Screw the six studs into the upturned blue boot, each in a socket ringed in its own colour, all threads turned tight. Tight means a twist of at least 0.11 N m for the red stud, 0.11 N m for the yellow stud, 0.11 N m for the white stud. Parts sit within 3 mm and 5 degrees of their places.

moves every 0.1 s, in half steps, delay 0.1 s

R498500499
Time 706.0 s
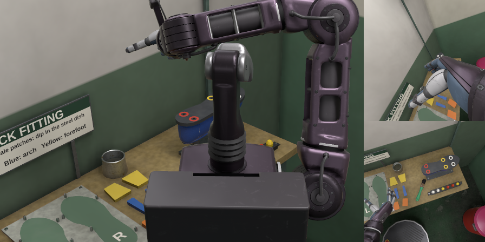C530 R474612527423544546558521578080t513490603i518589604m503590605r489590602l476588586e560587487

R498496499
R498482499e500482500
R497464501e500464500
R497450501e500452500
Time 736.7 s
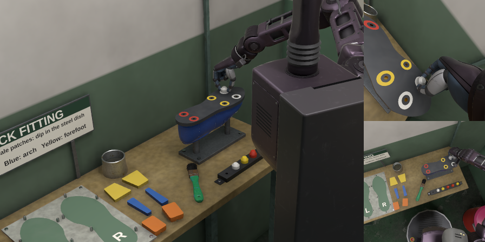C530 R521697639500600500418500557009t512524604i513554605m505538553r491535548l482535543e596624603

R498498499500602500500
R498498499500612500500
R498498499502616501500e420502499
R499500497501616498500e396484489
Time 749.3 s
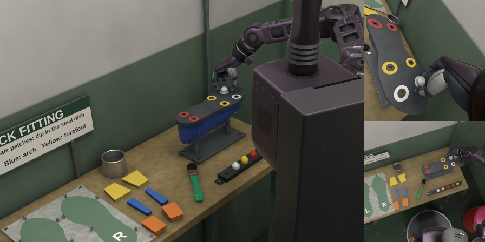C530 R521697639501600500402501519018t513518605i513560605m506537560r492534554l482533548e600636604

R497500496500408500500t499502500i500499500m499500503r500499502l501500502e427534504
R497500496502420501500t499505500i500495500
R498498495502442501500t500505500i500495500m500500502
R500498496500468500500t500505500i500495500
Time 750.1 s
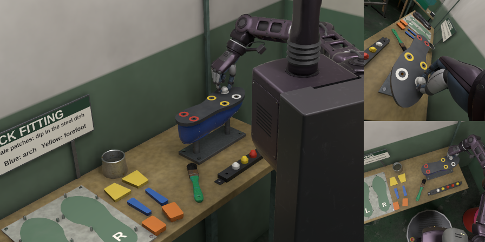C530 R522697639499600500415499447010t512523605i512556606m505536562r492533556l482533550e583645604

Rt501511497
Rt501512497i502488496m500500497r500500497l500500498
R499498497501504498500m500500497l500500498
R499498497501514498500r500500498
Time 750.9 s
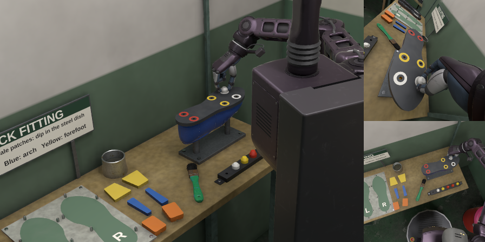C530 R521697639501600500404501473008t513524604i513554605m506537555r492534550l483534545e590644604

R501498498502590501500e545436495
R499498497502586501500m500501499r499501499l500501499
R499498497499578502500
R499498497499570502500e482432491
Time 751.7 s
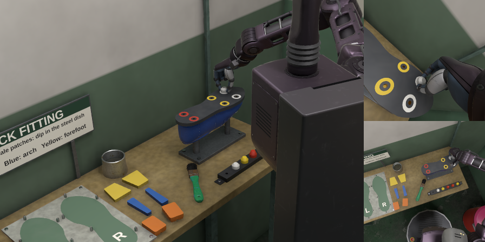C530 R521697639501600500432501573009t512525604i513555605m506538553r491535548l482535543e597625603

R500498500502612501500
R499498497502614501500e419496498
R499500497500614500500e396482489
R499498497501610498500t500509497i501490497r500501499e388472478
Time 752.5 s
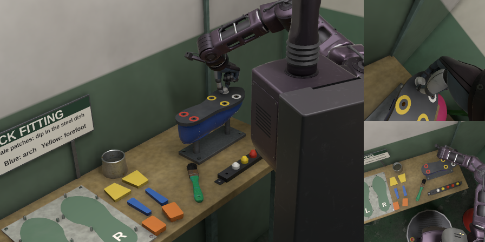C530 R521697639500600500562500579010t513523604i513555605m506538553r492536547l482536543e566623599

R499498497502492501500t500496500i500504500
R501498498500458500500t500496500i500504500e523478503
R501500498498428499500i500502500m500500502r500500501l500499501
R499500497500406500500t500498500i500501500m500499505r500500503l501497502e580488519
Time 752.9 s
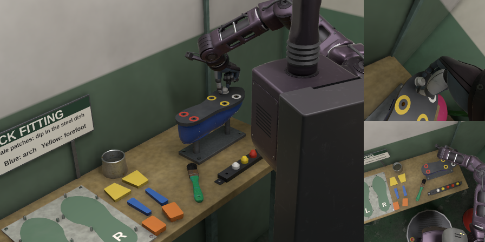C530 R522697639500600500552500585016t513519604i513559605m506538552r492535547l482536543e565621598

R499498497500392500500i500501500m500500506r500499503l500499502e607516528
R499498497500388500500m500500505l500499502e617532525
R501500498500386500500m500500505r500499504l500499504
R499498497500390500500
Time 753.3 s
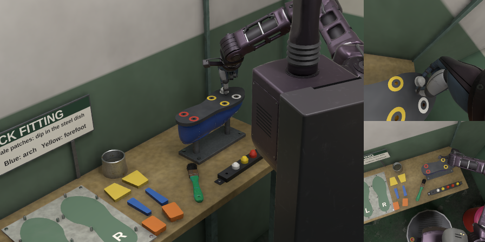C530 R522697639501600500472500596018t513518604i513560605m506537559r492534551l482533546e588623603

R497498496500396500500r500500503l501500503e568522502
R497500496499404502500r500500502
R500500500499416502500l500500501
R500500500499424502500m500500501r500500501l500500501
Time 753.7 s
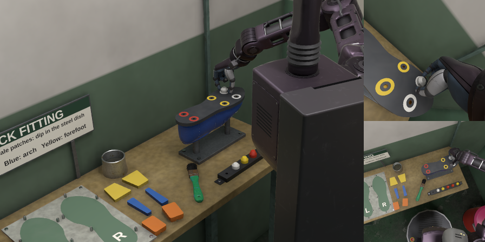C530 R522697638501600500423501563018t513518604i513560605m506537561r492534554l482533549e597626603

R498498499502426501500
R498498499502422501500
R499498497500416500500
R499500497500410500500
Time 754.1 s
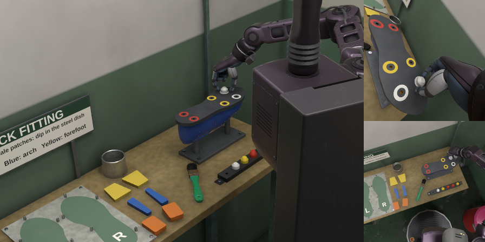C530 R522697639501600500400501509018t513518604i513560605m506537562r492534555l482533550e599638604

R497500496500408500500e433540505
R497500496500416500500t500505500i500496500
R498498495502436501500
R500498496502458501500t500505500i500496500
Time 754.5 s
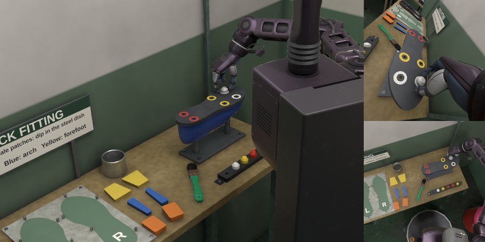C530 R521697639500600500409500459014t513520604i513558605m506537562r492534555l482533550e589644604

Rt500504500i500496500
R501498498500494500500t500499500i500496500
Rt500500499i500499500
Rt500505499i500495499
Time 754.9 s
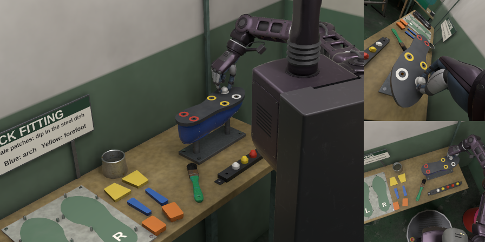C530 R522697639499600500415499447011t513523605i513556606m506537562r492534555l482533550e583645604

Rt501510497i501491497m500500497r500500498l500500498
R499500497501510498500t501512497i502489496l501500498e513490500
R499500497501526498500r500500497
R498498499501550498500i502489497m500500497l501501498
R500498500500572500500t501511497r500500498
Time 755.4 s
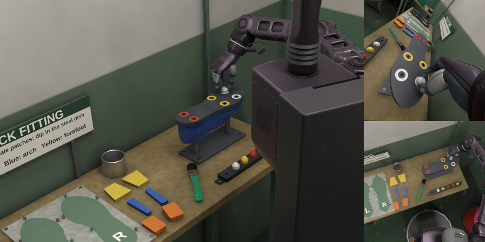C530 R521697639500600500409500458008t512525604i514554605m506537559r492534552l483533548e589643604

R501498498502586501500i501489497m500500497r500500498l500500498
R499500497502592501500m500500497r500500498l500500498e551442496
R498500499502586501500
R498498499499578502500m500500498r500500498l500500498
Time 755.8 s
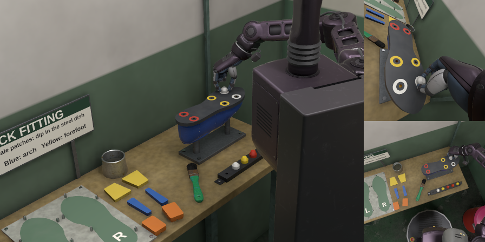C530 R522697639501600501401501514008t513525604i514555605m506537555r492534550l482534545e599633604

R499498497499572502500
R499500497499568502500m500501498r500501498l500501499e484450492
R499500497500572500500e494496499
R501500498500588500500e491524505
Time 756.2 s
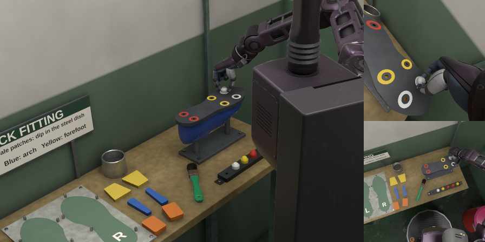C530 R521697638500600500419500559008t511525604i514555605m506537553r492534548l482534544e597624603

R502498501500602500500t505510497i501489497r499501499l500501499
R500498500502610501500
R500498500502614501500e420500500
R501500498500616500500e402484491
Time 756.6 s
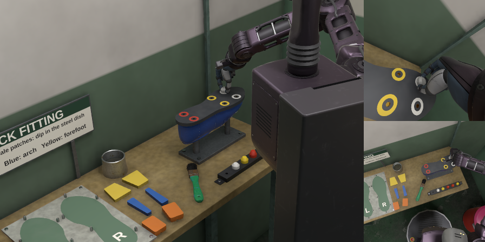C530 R521697639500600500475500597008t510525604i514554605m506538553r491535547l482535543e587627603

R500498496500472500500t507512497r500501500e520502501
hold
hold
hold
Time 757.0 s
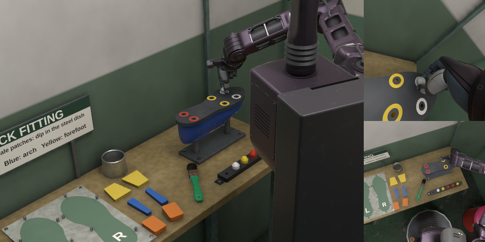C530 R522697639500600500473500596008t515525604i513555605m506538553r491536547l482535543e590627604

Rt501510497
R497498496500504500500t502514496i502485495
R497498496500516500500t503520493i503479492
R497498496500528500500
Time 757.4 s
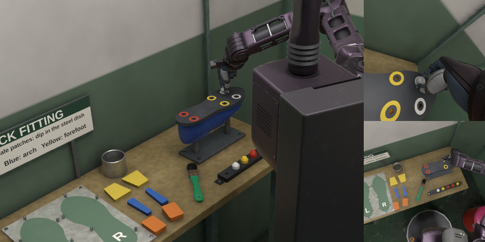C530 R522697639500600500473500596008t514525604i513555605m506538553r491536547l482535543e590627604

R497498496500534500500t504521492i504479492
R497498496500536500500
R497498496500536500500e468498497
R497498496500536500500e462488495
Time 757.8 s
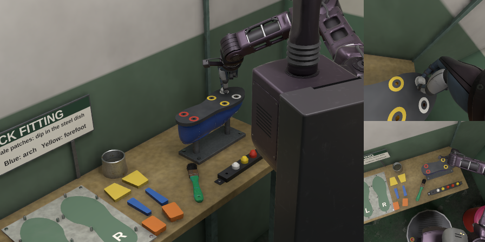C530 R521697639500600500494500600007t511526604i515554605m506538553r491536547l482535543e585628604

R497498496500536500500e460478491
R497500496500534500500e458480490
R499498497500534500500t510521492i500479491e460486491
R499498497500536500500
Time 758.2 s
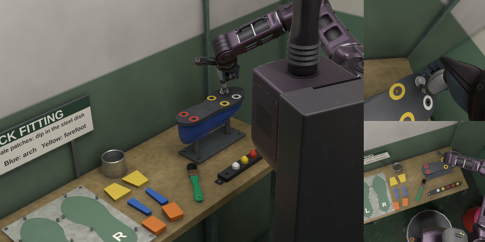C530 R521697639500600500519500598007t508527603i516554605m506538553r491536547l482535543e578624602

R500498496501536498500t514521492i502480492
R500498496500534500500e466498492
R498498495500526500500
R497498496500518500500t516521492i501480492e477494493
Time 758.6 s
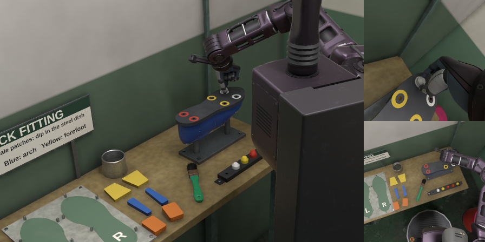C530 R521697639500600500541500591006t507526603i515554605m506538553r491536547l482535543e572624601

R497498496500512500500
R497498496500512500500e485496495
R500498496500512500500
R500498496500496500500t517522491i502481493
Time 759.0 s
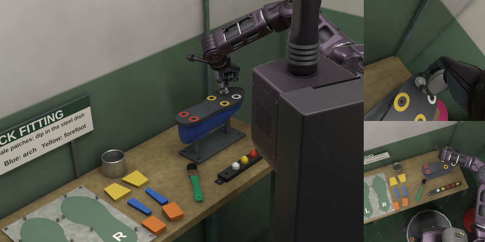C530 R521697639500600500550500587007t506526603i514554605m506538553r491536547l482535543e568623600

hold
hold
hold
hold
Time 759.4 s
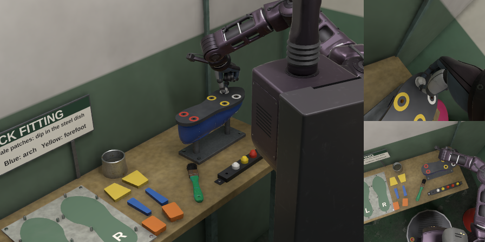C530 R521697639499600500548500588007t507526603i513554605m506538553r491536547l482535543e569622600

R500498496500498500500t509511497i501490497
R500498496500494500500t500499500i500499500
Rt500498500i500502500
Rt500496500i500504500
Rt502493500i500506500m500499502r500500501l500500501
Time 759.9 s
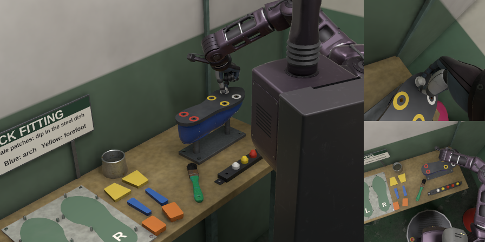C530 R521697639499600500546500589010t507524604i513557605m506538553r491536547l482535543e569622600

Rt504494501i500506500m500499506r500497503l501497503
Rt504496501i500502500m500498506r500498505l500499503
R498492499500496500500t504499501i500499500m499499506r500499503l500499505
R498478499500488500500t502500500m499500504r500500502
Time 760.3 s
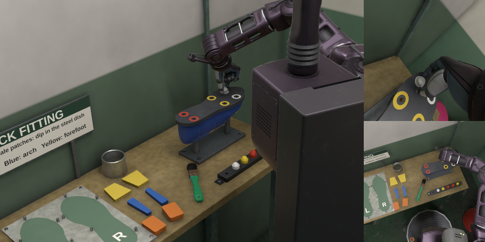C530 R521696639499600500545500589018t511518605i513561605m506536559r492534551l482534546e570622600

R500458491500478500500r500500502l501499503
R503442481500470500500l501499502
R503444462500462500500m500501501r500500502
R505464440501460498500r500500502l500500501
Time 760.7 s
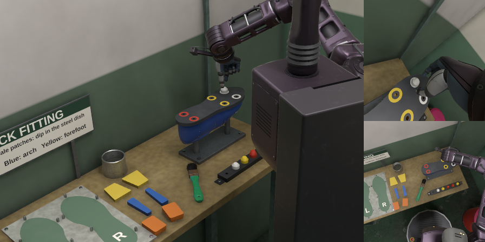C530 R522687635499600500527500596018t512518604i513561605m505536561r492534553l482532550e576615599

R504484424500458500500t501500500
R505494418500458500500r500500501
R506498416500458500500e532476494
R507500414500458500500
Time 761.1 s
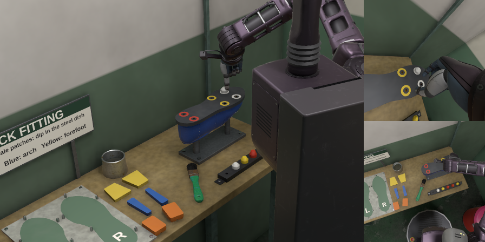C530 R523685620499600500498500600018t513518604i513561605m505537562r492533555l482533550e584609598

R505500413498458499500
R504502415498458499500
R505510418498458499500e514494498
R506520420500458500500
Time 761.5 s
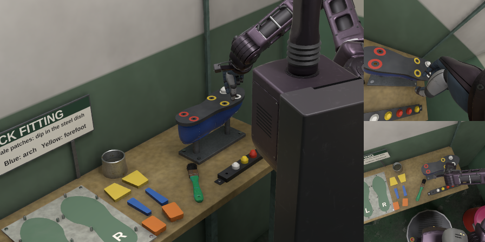C530 R524686603500600500469500595018t513518604i513561605m505537562r492533555l482533550e588607598

R505534427500458500500
R503548435498458499500
R504560446498458499500
R503570459500458500500
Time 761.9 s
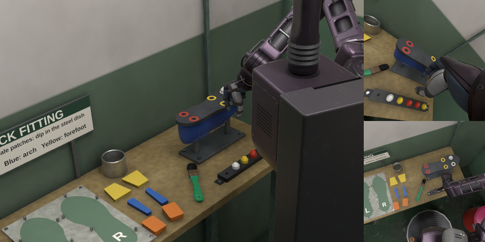C530 R525693591500600500446500584018t513518604i513561605m505537562r492533555l482533550e588611599

R502576470500458500500e514580522
R501578476500458500500e528596520
R501574480500462500500e537596516
R501564485500466500500e534582508
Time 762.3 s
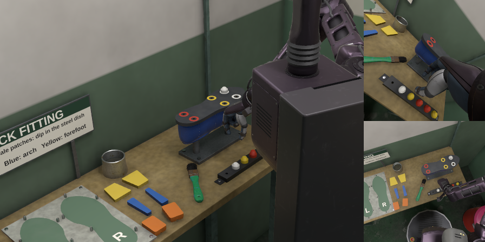C530 R526710585500600500422500562018t513518604i513561605m505537562r492533555l482533550e592631604

R500548487500474500500e525558503
R499534488500482500500e517542502
R499520493500490500500
R499510497
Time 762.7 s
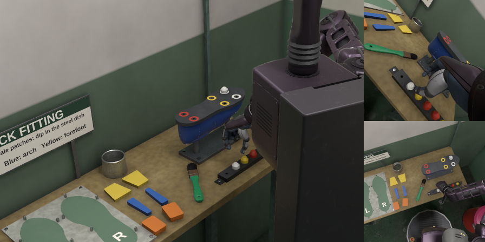C530 R526718583500600500414500551018t513518604i513561605m505537562r492533555l482533550e596640604

R498500499500498500500
hold
hold
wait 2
R498500499
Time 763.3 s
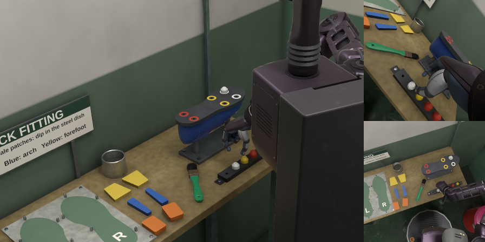C530 R526718584500600500413500550018t513518604i513561605m505537562r492533555l482533550e596640604

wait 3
R499514497
R499530497
R498546499e508550497
R498552499e512564493
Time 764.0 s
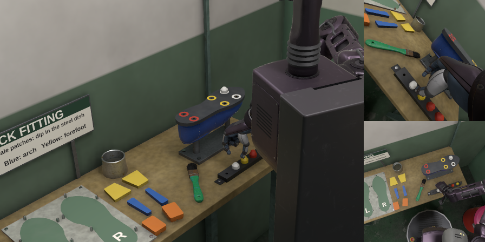C530 R526722583500600500413500550018t513518604i513561605m505537562r492533555l482533550e596643604

R499544497e512554493
R499532497t500505500i500494500e504532496
R498516499t500512500i500488500e499514497
R499508497i500489500
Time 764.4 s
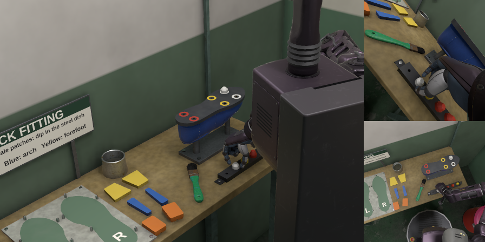C530 R526730584500600500413500550014t513521604i513558606m505537562r492533555l482533550e597653603

Rt500503499i500496499
Rt501508497i502492496m500500498r500501499l501500498
Rt502513495i503486494m500500497r500500497
R498500499t502514495i502487495
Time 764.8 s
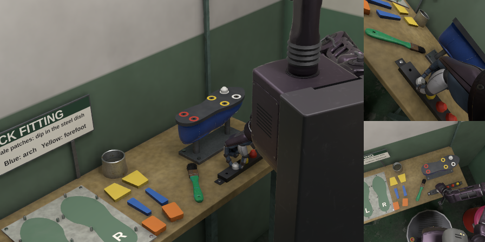C530 R526730583500600500413500550009t513524604i514553605m505537560r492534554l482533549e597653603

Rt501515496i501487496m500500497r500500498l501500498
R498492499500498500500r500500498
R498480499500494500500m500500497r500500498l500500498
R498464499500490500500i502486496r500500498l500500498
